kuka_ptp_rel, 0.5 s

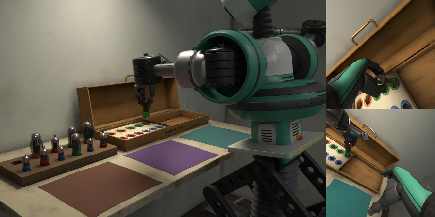R joints 12 111 6 127 87 -57 45, 459 -305 1039, 0 0 -100, 100 0 0, 96, tips 15 -12 123, 21 106 124, 4 106 125, -13 107 122, -28 104 102. L joints 92 2 -85 63 48 -76 67, 638 -75 918, 0 0 -100, -100 -5 0, 22, tips 15 -25 125, 24 -61 126, 6 -62 125, -10 -43 56, -22 -42 51. Torso joints 224. Base. Camera -399 932 1209, 66 -72 -21, -73 -68 2

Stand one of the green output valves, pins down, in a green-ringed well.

L: PTP_REL {A1 -1.98, A2 -0.73, A3 -0.75, A4 -1.80, A5 -1.47, A6 2.08, A7 0.24}
L: GRIP(6.6)
L: SET_middle({middle_x 0.1, middle_y -1.2, middle_z 0.8})
